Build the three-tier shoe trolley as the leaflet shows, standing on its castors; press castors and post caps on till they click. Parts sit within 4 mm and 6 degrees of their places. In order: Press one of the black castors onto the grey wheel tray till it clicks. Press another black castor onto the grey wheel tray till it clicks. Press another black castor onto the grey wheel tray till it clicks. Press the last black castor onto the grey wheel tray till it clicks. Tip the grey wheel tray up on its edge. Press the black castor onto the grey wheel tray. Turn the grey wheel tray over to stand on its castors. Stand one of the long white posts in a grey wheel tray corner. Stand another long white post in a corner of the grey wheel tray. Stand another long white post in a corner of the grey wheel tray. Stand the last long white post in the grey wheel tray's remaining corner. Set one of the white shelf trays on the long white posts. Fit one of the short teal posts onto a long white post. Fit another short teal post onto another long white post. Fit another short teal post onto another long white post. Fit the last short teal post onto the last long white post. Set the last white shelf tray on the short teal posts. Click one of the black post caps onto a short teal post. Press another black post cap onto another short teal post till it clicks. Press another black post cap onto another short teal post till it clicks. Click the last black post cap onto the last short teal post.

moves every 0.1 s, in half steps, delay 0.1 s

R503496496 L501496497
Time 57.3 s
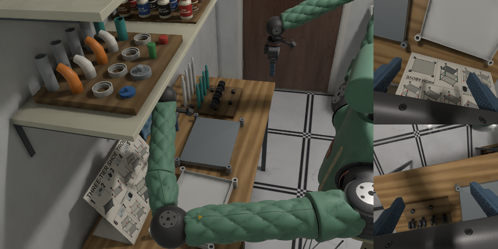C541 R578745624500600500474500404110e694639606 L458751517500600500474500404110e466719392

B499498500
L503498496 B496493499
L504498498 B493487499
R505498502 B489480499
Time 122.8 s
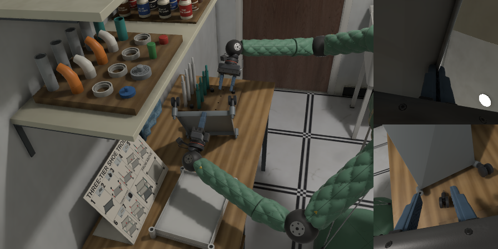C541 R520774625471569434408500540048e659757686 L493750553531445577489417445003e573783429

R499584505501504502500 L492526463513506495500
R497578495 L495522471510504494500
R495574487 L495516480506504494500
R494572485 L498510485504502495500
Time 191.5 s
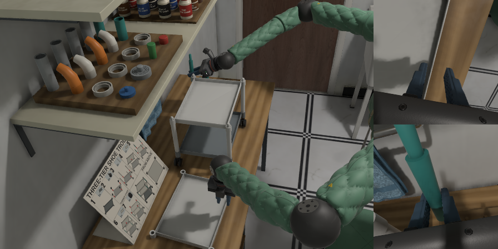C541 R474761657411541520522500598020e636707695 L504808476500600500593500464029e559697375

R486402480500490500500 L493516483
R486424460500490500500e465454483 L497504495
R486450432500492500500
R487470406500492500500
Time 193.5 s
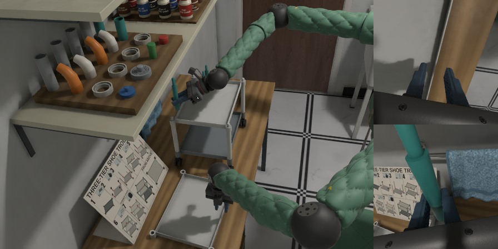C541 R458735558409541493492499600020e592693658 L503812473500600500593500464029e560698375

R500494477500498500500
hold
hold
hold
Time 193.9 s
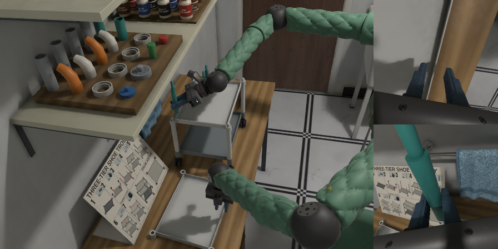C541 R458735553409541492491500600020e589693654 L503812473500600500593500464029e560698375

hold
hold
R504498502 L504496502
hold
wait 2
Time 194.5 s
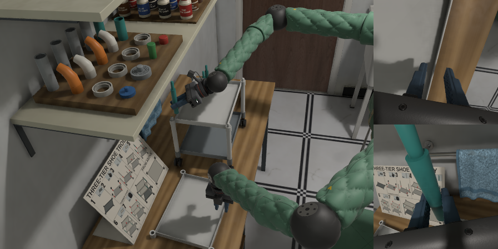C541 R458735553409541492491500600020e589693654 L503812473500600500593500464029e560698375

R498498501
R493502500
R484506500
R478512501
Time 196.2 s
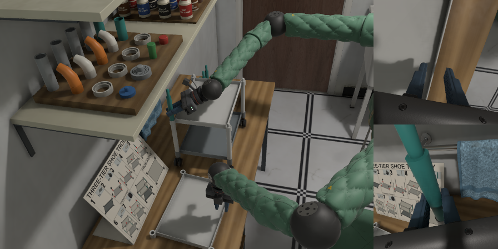C541 R452744553409541492491500600020e587699650 L503812473500600500593500464029e560698375

hold
hold
R508492502 L503496501
R518488503
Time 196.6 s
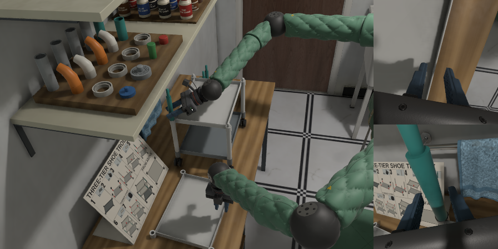C541 R452744553409541492491500600043e587699650 L503812473500600500593500464029e560698375

R533484504
R548480507
R557486511500502500500
R556500521500504500500e514504520
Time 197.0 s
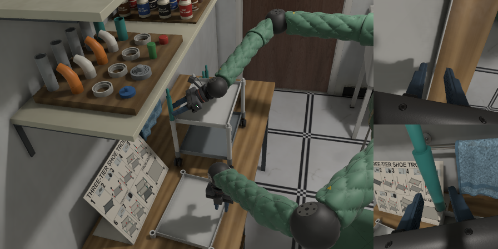C541 R459741554409540492491500600043e589698654 L503812473500600500593500464029e560698375

R549514536500506500500
R538520561500510500500
R531518584499512498500
R531508605500512500500
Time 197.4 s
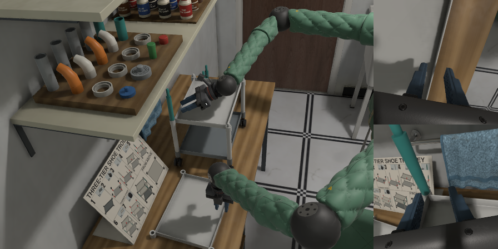C541 R468745563409541497497500600043e595699662 L503812473500600500593500464029e560699375

R533498613500512500500
R535496616500512500500
R535496619500512500500
R535498619500512500500
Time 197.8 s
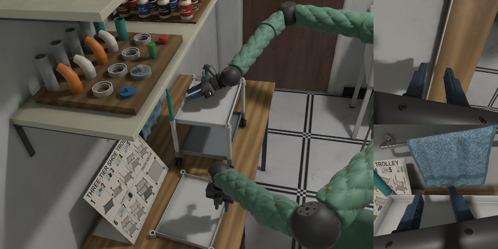C541 R474746587409541505505500600043e607699674 L503812473500600500593500464029e560699375

R535498619500514500500e559500549
R533498615500512500500e556494544
R532498615500512500500e556498541
R534496617500512500500e557500538
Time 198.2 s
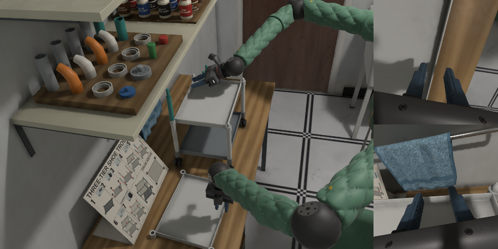C541 R481746611410541513514500599043e621698686 L503812473500600500593500464029e560699375

R535498616500512500500e559498537
R535496616500512500500e556500532
R534502614500514500500e555500531
R532510606500514500500
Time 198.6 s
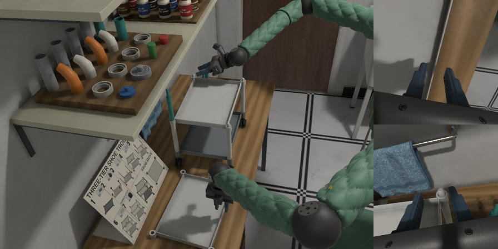C541 R488746635411541521523500597043e636697696 L503812473500600500593500464029e560699375

R528530592500512500500
R523552575500512500500
R518578554500512500500
R513598539500512500500
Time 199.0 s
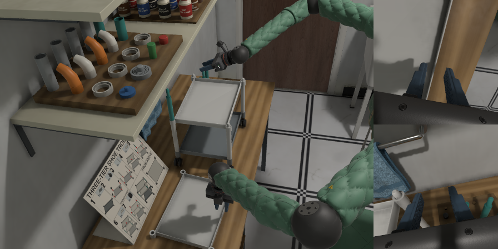C541 R493754653413541529531500595043e646700700 L503812473500600500593500464029e560699375

R511612531500512500500e481560483
R510614529501514502500e476560479
R511612526501514502500
R513612527500512500500
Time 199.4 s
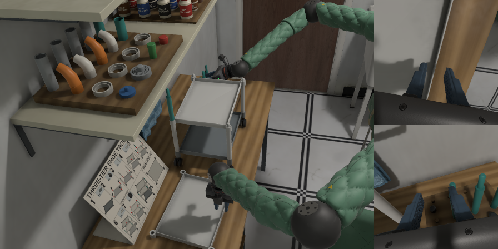C541 R494777660416541536540500592043e645710699 L503812473500600500593500464029e560699375

R512606525500512500500
R510594524500510500500
R509576520500508500500
R508548514500506500500e480530482
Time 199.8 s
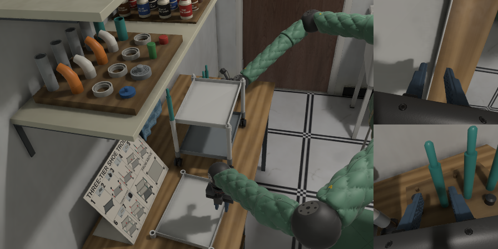C541 R496799665419541543547500588043e644723695 L503812473500600500593500464029e560699375

R506524506e480516486
R504508502500502500500e485508490
hold
hold
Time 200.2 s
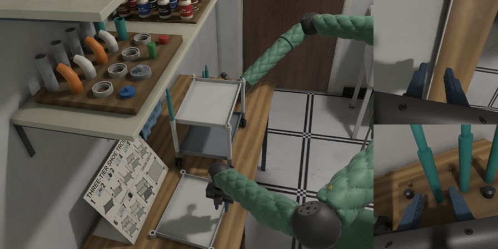C541 R497804666420541544549500587043e643726694 L503812473500600500593500464029e560699375

R494502506
R484506512
R469514518
R460518523
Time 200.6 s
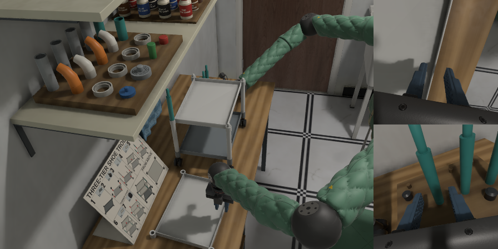C541 R494805668420541545549500587043e641726693 L503812473500600500593500464029e560699375

R459518521
R468514521
R479508512
R492502507
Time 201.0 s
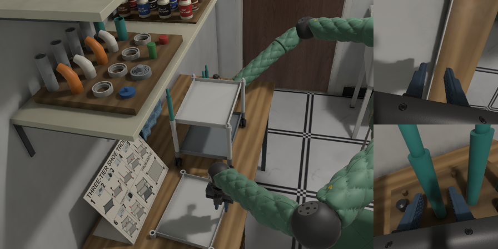C541 R486810672420541544549500587043e636729689 L503812473500600500593500464029e560699375

R499498503
R501498502
R501498502500500500460
R503498501500500500460
R503496501500500500460
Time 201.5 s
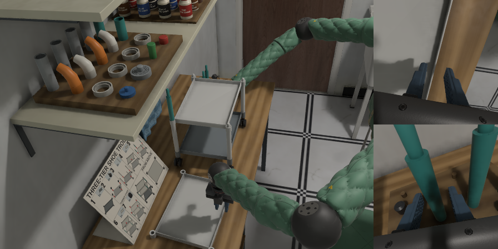C541 R485810672420541544549500587043e635729688 L503812473500600500593500464029e560699375

hold
hold
R503498501
R503498501501500502463
hold
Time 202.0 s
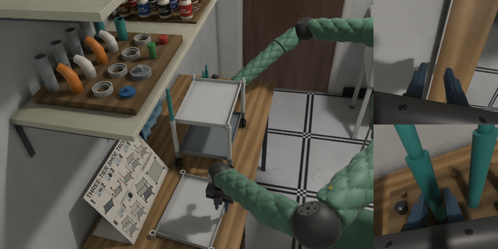C541 R485810672420541544549500587020e635729688 L503812473500600500593500464029e560699375

hold
R502490499
R503480501
R503462501
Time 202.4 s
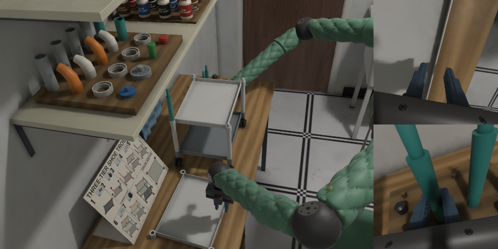C541 R485809672420540545549500587020e635729689 L503812473500600500593500464029e560699375

R504446500e493474504
R512428493498498501500e500464512
R520418483500494500500
R534414471499492498500
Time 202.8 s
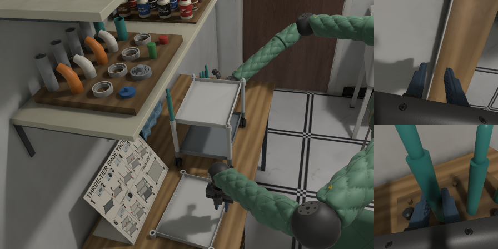C541 R486799672420540544548500588020e637723692 L503812473500600500593500464029e560699375

R542406461500488500500
R549406453500486500500
R554408450500484500500
R555406447498484501500e535452524
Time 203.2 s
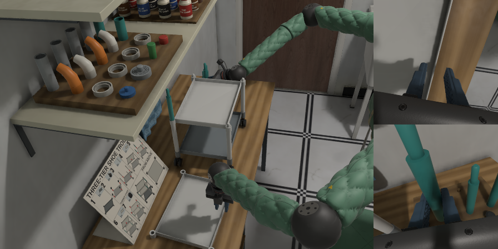C541 R494781664417541538541500591020e645714698 L503812473500600500593500464029e560699375

R556408449498484501500
R553406448500484500500
R555406447500484500500
R555404447500484500500
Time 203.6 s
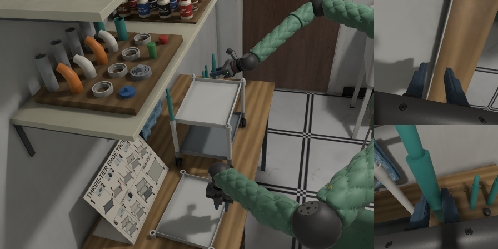C541 R505762653413541528531500595020e655704704 L503812473500600500593500464029e560699375

R553408448500486500500
R550410443500486500500
R545420434500484500500
R533440421500484500500e487472498
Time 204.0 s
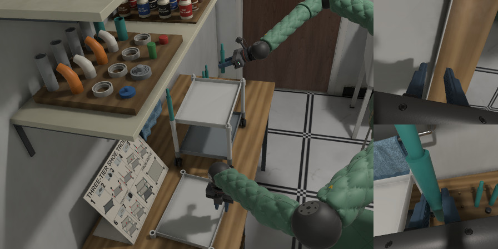C541 R516744642411541519521500598020e664696707 L503812473500600500593500464029e560699375

R519460406500484500500
R507480389500484500500
R501492382500484500500
R498496378500484500500
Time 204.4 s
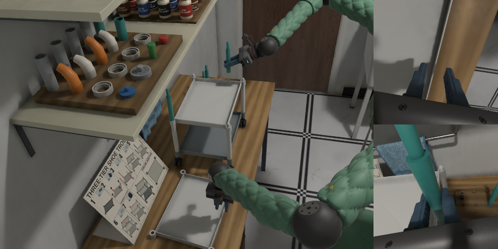C541 R520735623409541509510500600020e659692706 L503812473500600500593500464029e560699375

R498498378500484500500e415508466
R500498377498484501500e413502463
R499496380498484501500e413504458
R500498382500484500500
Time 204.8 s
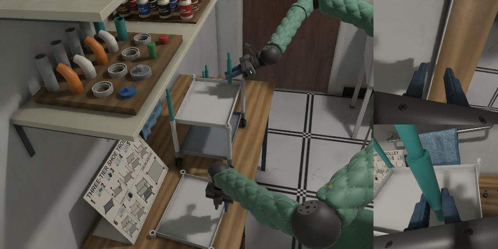C541 R519735598409541499498500600020e643693699 L503812473500600500593500464029e560698375

R499496383500484500500
R499498383500484500500
R498496378500484500500
R499496380500486500500
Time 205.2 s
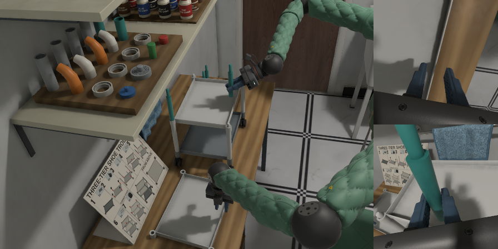C541 R518735572410541488487500599020e626694690 L503812473500600500593500464029e560699375

R501496379498486501500e415508429
R502496388498486501500e423506431
R501494402501486502500
R502500425500488500500
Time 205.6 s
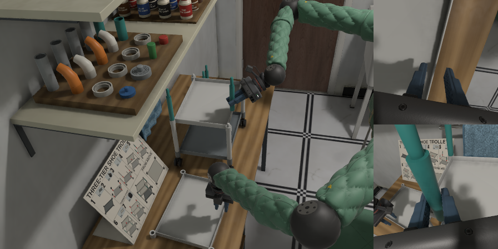C541 R518735548411541479477500597020e609695677 L503812473500600500593500464029e559698375

R502492448498492501500
R504496475
hold
hold
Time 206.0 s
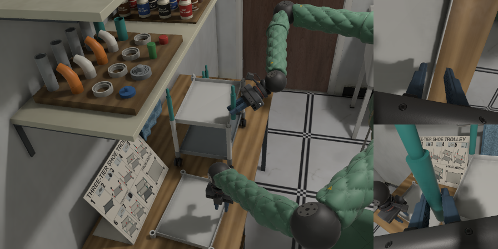C541 R517735535412541474472500596020e602696669 L503812473500600500593500464029e560699375

R498500501
R493504500
R484508496
R478512494502500499500
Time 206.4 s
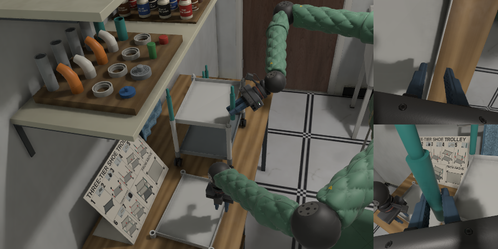C541 R517735535412540474472500596020e601696669 L503812473500600500593500464029e560699375

R479514496
R486516499
R497518502
R502518503
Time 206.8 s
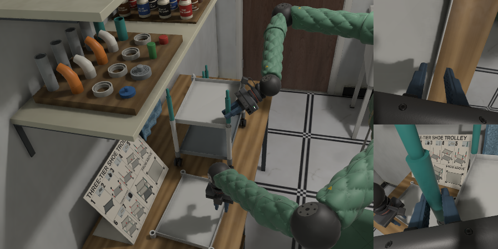C541 R512739534413541474471500596020e600698667 L503812473500600500593500464029e560699375

R504516502
R503516501
R503512501
R503506501
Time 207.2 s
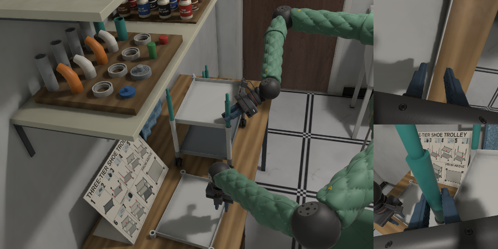C541 R512743534413541474472500596020e600701667 L503812473500600500593500464029e560699375

R504502502
hold
hold
R503502501
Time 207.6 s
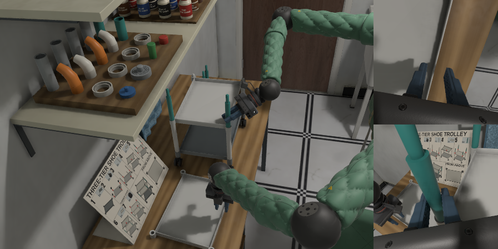C541 R512744534413541474471500596020e600702667 L503812473500600500593500464029e560699375

R503498501500500500500
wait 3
R504496502
hold
R503496501
hold
R503496501500500500523
hold
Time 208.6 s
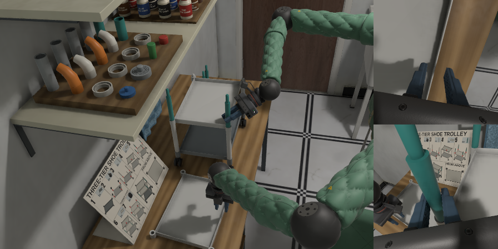C541 R512744534413541474471500596020e600702667 L503812473500600500593500464029e560699375

hold
hold
hold
R508498502
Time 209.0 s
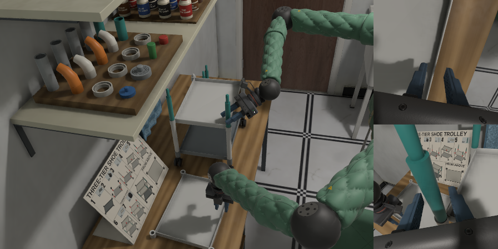C541 R512744534413541474471500596043e600701667 L503812473500600500593500464029e560699375

R516496504
R532490511
R549482516
R554488522501502502500
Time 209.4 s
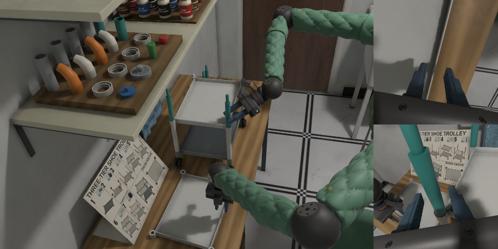C541 R516743536413541474472500596043e601701668 L503812473500600500593500464029e560699375

R548500530500506500500
R529514550500508500500
R510520568500510500500
R492518590500514500500
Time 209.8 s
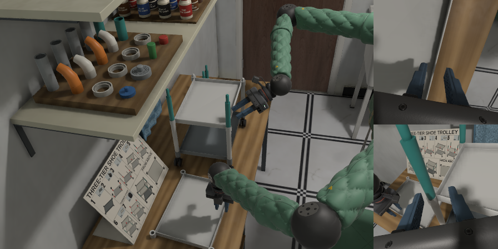C541 R524744544412541478475500597043e607702674 L503812473500600500593500464029e560699375

R485506609500514500500
R482498619500514500500
R483496618500514500500
R483496618500514500500e562490543
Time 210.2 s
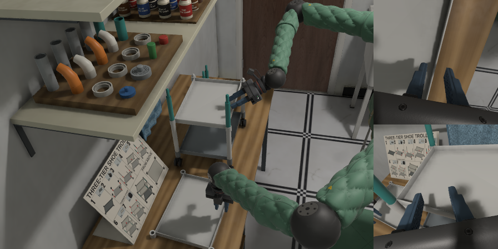C541 R520746566410541487485500599043e620703685 L503812473500600500593500464029e560699375

R482496619500514500500e560486539
R480498620501516502500e560490539
R482498619501516502500e558492536
R483496618500514500500e554492529
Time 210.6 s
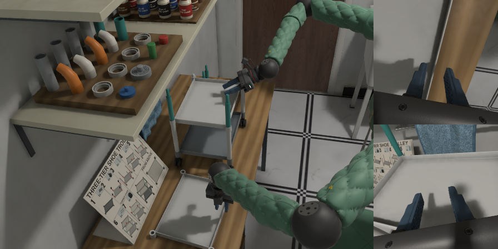C541 R516746591409541496496499600043e634700694 L503812473500600500593500464029e560699375

R483496618500514500500e549492525
R483498618500514500500e544494520
R483498621500514500500e543498519
R482494619498514501500e540496516
